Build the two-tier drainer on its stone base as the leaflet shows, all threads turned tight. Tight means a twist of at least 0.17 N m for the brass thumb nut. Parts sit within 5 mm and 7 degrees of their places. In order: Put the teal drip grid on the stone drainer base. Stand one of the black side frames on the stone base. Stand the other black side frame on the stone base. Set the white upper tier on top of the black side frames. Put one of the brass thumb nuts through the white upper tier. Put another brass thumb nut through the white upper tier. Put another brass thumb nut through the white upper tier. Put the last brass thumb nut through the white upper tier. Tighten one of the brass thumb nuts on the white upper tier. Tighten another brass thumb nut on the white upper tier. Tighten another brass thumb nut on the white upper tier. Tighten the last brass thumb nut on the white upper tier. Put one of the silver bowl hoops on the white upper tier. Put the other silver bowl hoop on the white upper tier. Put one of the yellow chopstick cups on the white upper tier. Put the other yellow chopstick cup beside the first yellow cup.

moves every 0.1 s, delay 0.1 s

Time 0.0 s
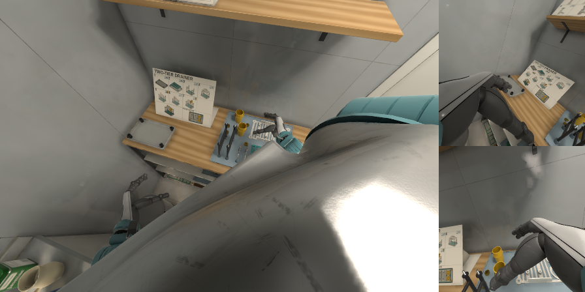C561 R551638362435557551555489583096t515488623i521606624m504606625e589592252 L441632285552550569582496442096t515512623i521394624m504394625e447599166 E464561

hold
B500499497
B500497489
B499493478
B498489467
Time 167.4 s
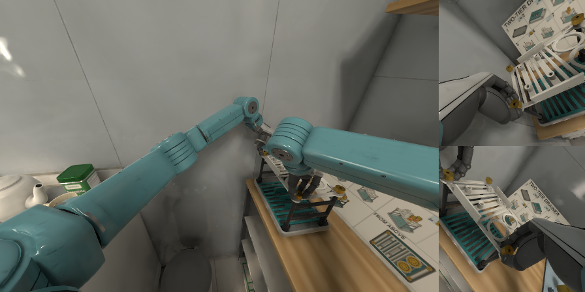C529 R557577324500600500593500536016t515530624i525561626m506561625e579527259 L548577381500600500408500460017t516470624i524437625m506439625e472547330 E534529

R500497501500495500500t500499500i500501500m500501500 L500498500500495500500t500501500i500499500m500499500
R500497500500488500500t500498500i500502500m500502500 L500498500500488500500t500502500i500498500m500498500
R500499499500479500500t500498500i500502500m500502500e518495490 L500499500500479500500t500502500i500498500m500498500e492499502
R500500499500465500500t500495500i500507500m500507500 L500500500500465500500t500505500i500495500m500494500
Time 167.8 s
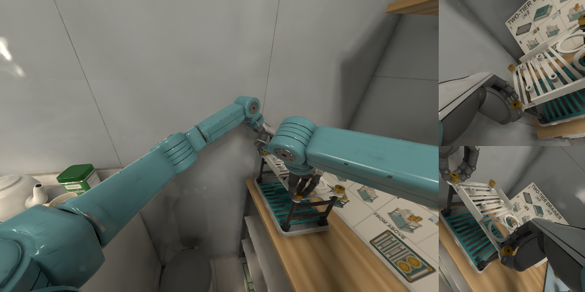C529 R557577325500600500590500544020t514527624i525563626m506563626e581527258 L548577381500600500412500452021t516472625i524436625m506437625e471548330 E534529

R500500500500453500500t500495500i499508500m500508500 L500500500500453500500i500495500m500494500
R500501500500447500500t501497500i499506499m500506500e539507474 L500500500500447500500
R501501500500445500500i499502499 L501500500500445500500t499501500
R500500500500449501500 L501499500500448500500
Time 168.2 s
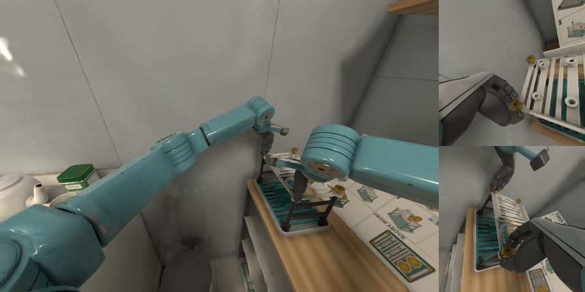C529 R556577325501600500547500588032t514523624i524570626m506570626e595527249 L548577382500600500456500410031t516477625i524431625m506431625e473547330 E534529

R501499500500454501500e520512483 L501499500501453500500
R500500500500463501500 L500500500501462500500
R500500500500479500500 L499501499500479500500
hold
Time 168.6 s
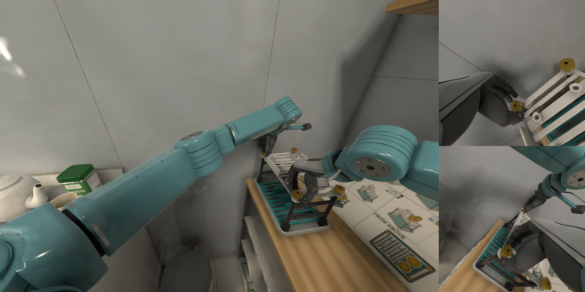C529 R556576324501600500482500598033t515523624i524570625m506571626e604532242 L548576382500600500523500403032t515477625i524430625m506430625e490541321 E534529

L499500500
hold
hold
hold
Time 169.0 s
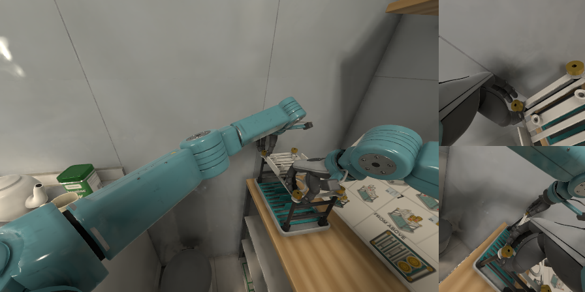C529 R556576324501600500476500597033t515523624i524570625m506571626e604533242 L548577382500600500528500404032t515477625i524430625m506430625e493541320 E534529

R500501500
hold
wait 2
R500501500t500505500i500496500m500495500 L500501500t500494500i499505500m501505500
R500502500m500494500 L500502500
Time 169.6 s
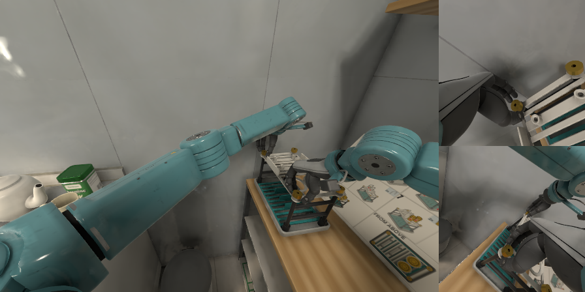C529 R557577324501600500477500597033t515523624i524570625m506571626e604533242 L548577382500600500528500404032t515477625i524430625m506430625e492541320 E534529

R500502499500501500500t500505500i500496500 L500502500t500494500i500505500m500505500
Rt500504500i500496500m500494499 Lt500495500i500505500m500506500
R500500500t500504500i500496500m500494499 L500500500500501500500t500495500i500505500m500506500
Rt500504500i500496500m500497500 Lt500500499i500501500m500506500
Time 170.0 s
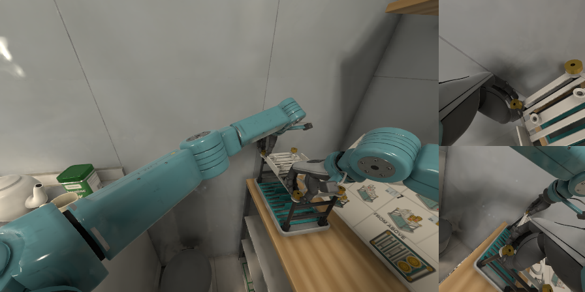C529 R556577324501600500477500597021t515528624i524565625m506564625e605533242 L548577382500600500528500404020t515471625i524436626m507437626e492541320 E534529

R500500501500501500500t500499500i500496500m500501500 Lt501492498i499503499m500502499
R500500500500503500500i500498500 L500501500500502500500t501485495i499506498m499504497
R500500500500510500500t500508498m500495498 L500501500500510500500t502478493i499508497m499507496
R500500500500519500500t501516496i499496498m500492497 L500500500500520500500t502480494
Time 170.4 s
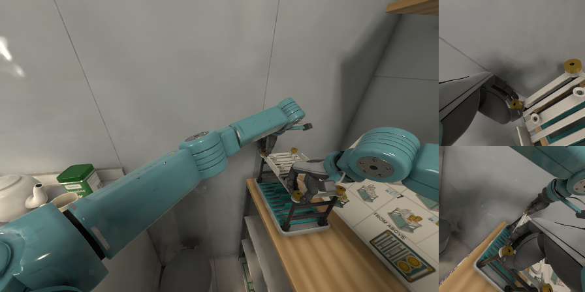C529 R556577324501600500481500598021t515527625i524562626m506564625e604533242 L548577382500600500524500403017t515470624i524437626m506438625e491541320 E534529

R500500500500530500500t501512497m500494498 L500500500500531500500i499510497m500508496
R500500500500539500500t502512497i499495498m500494498e484486513 L500500500500539500500e463508519
R500500501500543500500t502512497 L500500500500542500500t500485495i498509497m500508497
R500500501501543500500i499494499m499493498 L500500500499542500500t500486496i498508498m500506498
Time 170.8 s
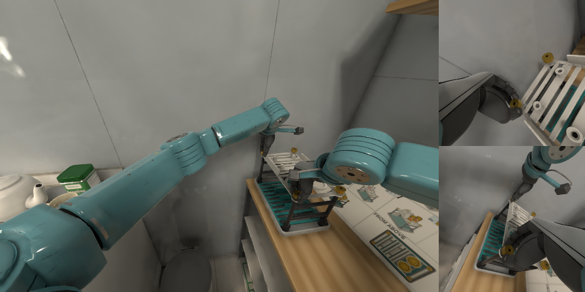C529 R557577324501600499527500596017t515530624i524562625m507562625e601529245 L548577382500600500477500403016t516468624i525437625m506438625e479546327 E534529

R500500500501543500500t502514496i499494498m499493497e470491521 L500500500499542500500t500484495m500507497
R500500500500543500500t503516495i499493498m499492497 L500500500500543500500t499488496i499507498m500506498
R500500500500543500500 L500500501500543500500
R500500500500539500500t503516495 L500500501500540500500t499487496
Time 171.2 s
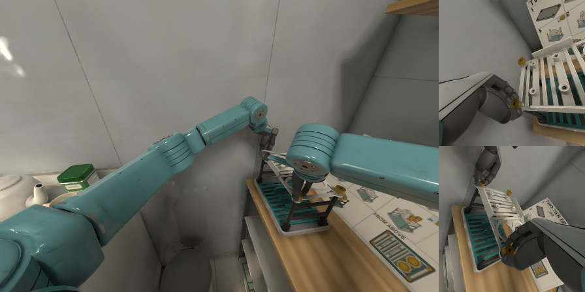C529 R557577324500600500579500561016t515530624i524562625m506562625e588526254 L548577381500600500425500434016t516469624i524437625m506438625e470548331 E534529

R500500500500525500500t503516495i498493498 L501500500500526500500t500484495i498508497m500507497
Lt500482495
Rt503517495i498492498m500492497 Lt500484495
Lt499487496i499506498m500505498
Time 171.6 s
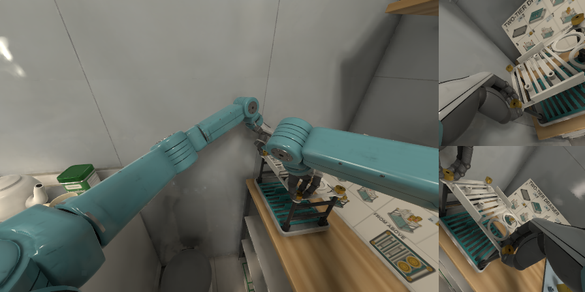C529 R556578324500600500594500535016t515531624i524562625m506561625e579527259 L548577382500600500408500460016t516469624i524437625m506438625e472547330 E534529

Ri498491497 L500500500
hold
hold
R501499501
hold
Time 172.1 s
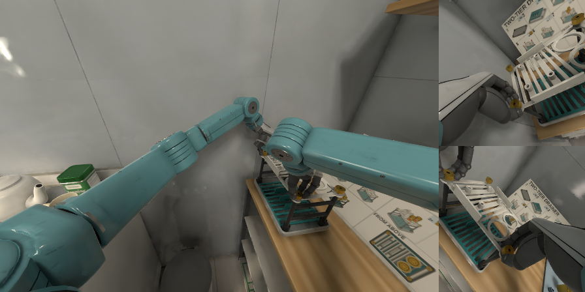C529 R556578324500600500593500536016t515531624i523562625m506561625e579527259 L548577382500600500408500460016t515469624i524437625m506438625e472547330 E534529

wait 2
Rt501509498i499496499m500496499 Lt500494498i499503499m500503499
Rt500499500i500499500m500499500 L500500500500499500500t500501500i500501500m500501500
R500499500500498500500i500501500m500501500 L500499500500498500500i500499500m500499500
R500498500500495500500t500499500i500502500m500502500 L500498500500496500500t500501500i500498500m500498500
R500498500500488500500t500499500i500503500m500503500 L500498500500488500500t500501500i500497500m500497500
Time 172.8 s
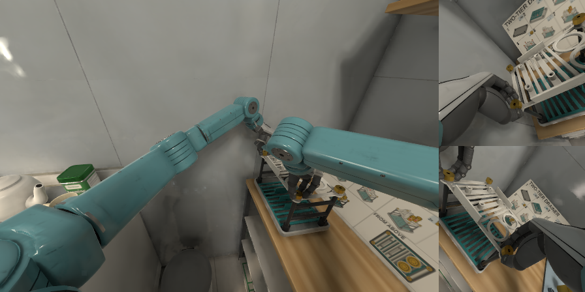C529 R557577325500600500593500537019t515528625i524563625m506562625e580527259 L548577382500600500409500459019t516471624i524436625m506438625e472547330 E534529

R500498500500479500500t500498500i500503500m500503500e517494490 L500498500500478500500t500502500i500497500m500497500
R500500500500465500500t500495500i500505500m500507500 L500500500500465500500t500506500i500495500m500494500
R501500499500453500500i500505500 L500501500500454500500t500505500
R501500499500447500500t500497500 L500500500500447500500t500503500e517493495
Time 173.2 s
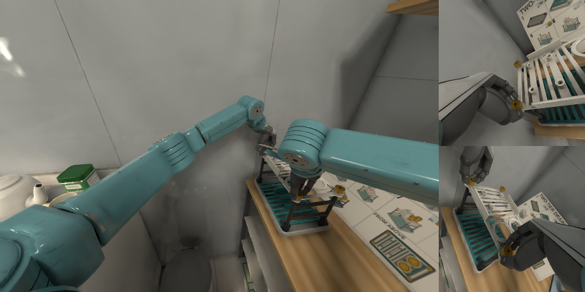C529 R557576325500600500582500557024t515527625i524566625m506565625e587526255 L548577382500600500421499439024t515473624i524433625m506435625e470548330 E534529

R500500499500445500500m501501500 L501499499501445500500
R500500500500449501500e528511477 L501499500501448500500
R500500501500454501500 L501500500500453500500
R500500501500463501500 L500499500500462500500
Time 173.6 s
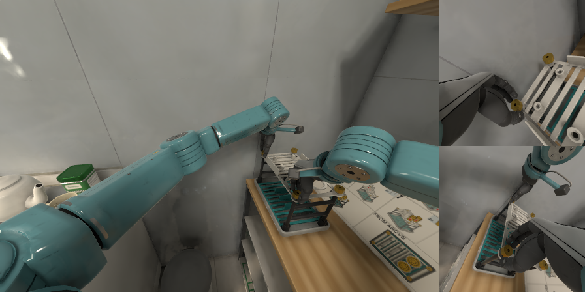C529 R556577324501600500511500599032t515523625i524570625m506570625e601530244 L548577382500600500493500400032t515477624i524430625m506430625e481544326 E534529

R501501500500479500500 L499501499500479500500
R501500500
hold
L500500500
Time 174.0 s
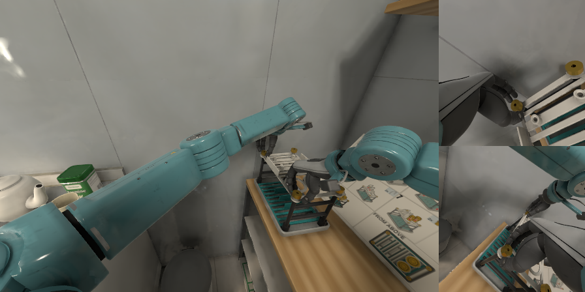C529 R557577325501600500476500597032t515523625i524570625m507570625e604533242 L548577382500600500528500404032t515477624i524430625m506430625e492541320 E534529

hold
hold
hold
R499501499
hold
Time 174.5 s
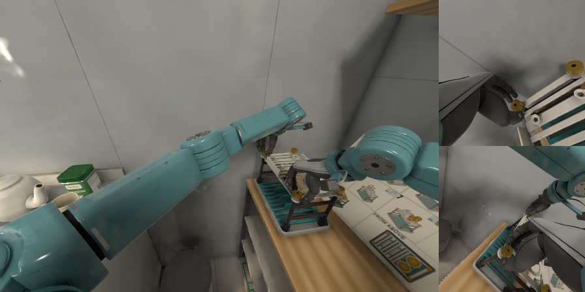C529 R557577325501600500477500597032t515523625i524570625m507570625e604533242 L548577382500600500528500404032t515477624i524430625m506430625e493541320 E534529

hold
hold
R500501500t500506500i500495500m500495500 L500501500t500494500i499504500m500505500
R500502500 L500502500
Rt500506500i500495500m500495500 Lt500494500i500504500m500505500
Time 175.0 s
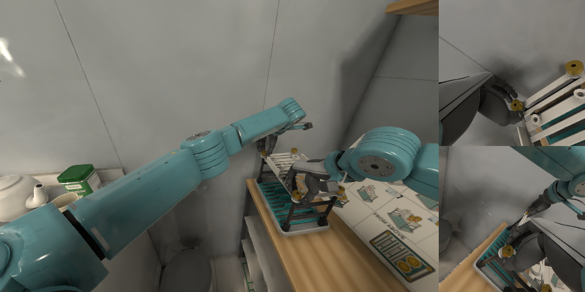C529 R556577324501600500477500597028t515525625i524568625m507568626e604533242 L548577382500600500528500404027t515474625i524432625m506432626e492541320 E534529

R501501500500501500500t500505500i500495500m500494500 Lt500495500i500504500m500505500
Rt500505500i500495500m500494500 Lt500496500i500504500m500505500
R500500500t500500499i500494500m500499500 L500500500500501500500t500501500i500505500m500501500
Rt501508498i500498499m499497498 Lt500496499i500501500m500502499
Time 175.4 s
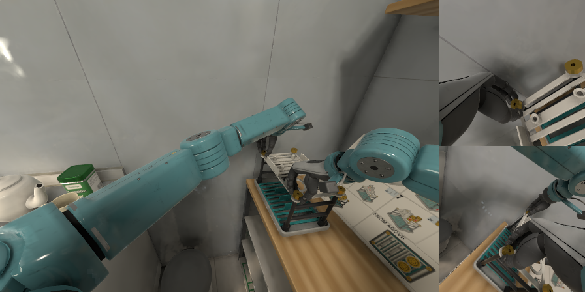C529 R557578324501600500478500597019t515529625i524563626m507563626e605533242 L548577382500600500528500404020t515471625i524436625m506437626e492541320 E534529

R500500501500502500500t501515495i499495498m499494497 L500501500500502500500t501488497i499503499m500505498
R500500500500510500500t502522493i499493497m499492496 L500501500500510500500t501480494i499505498m500508497
R500500500500520500500 L500500500500520500500t502480493i499508497m500509496
R500500500500531500500t502519494i498491497m500491496e490487508 L500500500500531500500i499509497m500510496
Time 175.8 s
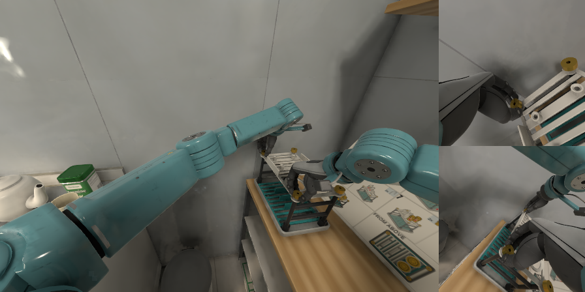C529 R557578324501600500487500599017t515531624i524563625m506563625e604533242 L548578382500600500517500402017t516469624i524436625m506438625e490542322 E534529

R500500500500539500500 L501500500500539500500t501482494e463509519
R500499501500542500500 L500501500500542500500
R500500501501543500500 L500501500499542500500
R500500500501543500500 L500500500499543500500
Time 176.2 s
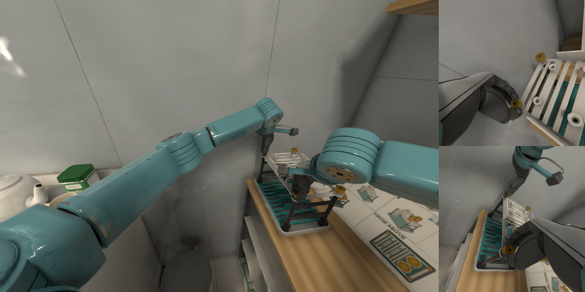C529 R557577324500600499542500591016t514531624i524562625m506563625e598528247 L548577382500600501462500407016t516469624i524436625m507438625e475546329 E534529

R501500500500543500500e468495521 L501500500500543500500
R501500500500543500500 L500501501500542500500
R500500500500540500500 L500500501500540500500
R500500500500525500500 L501500500500526500500
